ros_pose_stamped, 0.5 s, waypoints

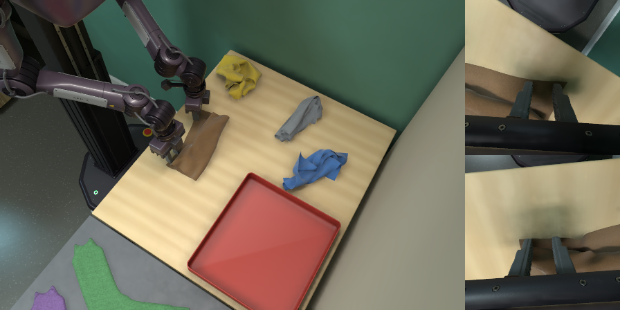R 328 -68 822, 7 0 -100, 0 100 0, 27. L 301 105 821, -1 1 -100, -42 91 1, 27. Base. Camera 799 -510 1957, -24 42 -88, 85 53 2
right_pose: {position: {x: 0.3281, y: -0.0677, z: 0.8215}, orientation: {x: -0.001, y: 0.999, z: -0.001, w: 0.036}}
right_gripper: {position: 0.0266}
left_pose: {position: {x: 0.3014, y: 0.1054, z: 0.8207}, orientation: {x: 0.217, y: -0.976, z: -0.003, w: 0.003}}
left_gripper: {position: 0.0270}
base: {forward: 0.0000, left: 0.0000, turn_left: 0.000}

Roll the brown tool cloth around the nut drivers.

right_pose: {position: {x: 0.3298, y: -0.0677, z: 0.8157}, orientation: {x: -0.002, y: 0.999, z: -0.001, w: 0.037}}
left_pose: {position: {x: 0.3012, y: 0.1053, z: 0.8148}, orientation: {x: 0.216, y: -0.976, z: -0.003, w: 0.003}}
base: {forward: -0.0001, left: -0.0001, turn_left: 0.000}
